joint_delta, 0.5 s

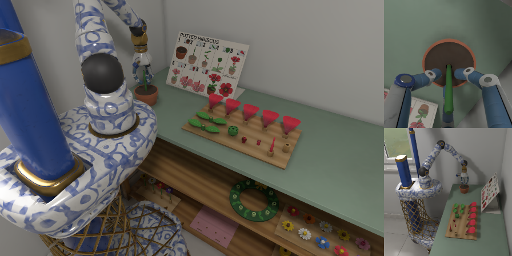R joints -57 44 -35 104 35 43 -80, 458 232 122, 0 -2 -100, 12 99 -2, 26, tips 0 -21 146, 18 11 146, -18 10 146. Torso joints 582. Camera -336 -548 669, 67 43 -61, 54 -84 0

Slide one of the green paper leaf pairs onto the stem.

R471429460488439574545501t500500500i500500500m500500500
